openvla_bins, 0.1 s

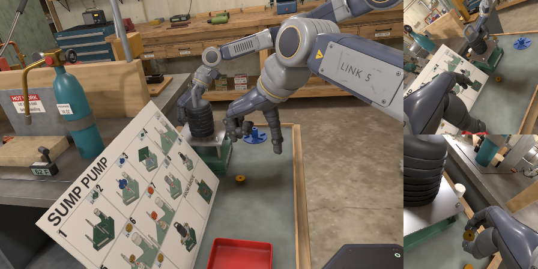R -29 -36 1026, 19 91 38, -94 28 -19, 19, tips 15 29 124, 24 62 125, 6 64 125, -10 43 56, -22 42 51. L 111 13 597, 15 86 49, 71 25 -66, 84, tips 15 3 125, 24 -96 126, 6 -96 125, -10 -40 66, -21 -39 59. Base. Camera 546, -15 -86 -49

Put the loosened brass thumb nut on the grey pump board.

130 137 134 128 130 128 12 128 128 128 128 128 128 128 128 128 128 128 128 128 128 128 128 128 128 128 128 128 224 128 128 128 128 128 128 128 128 128 128 128 128 128 128 128 128 128 128
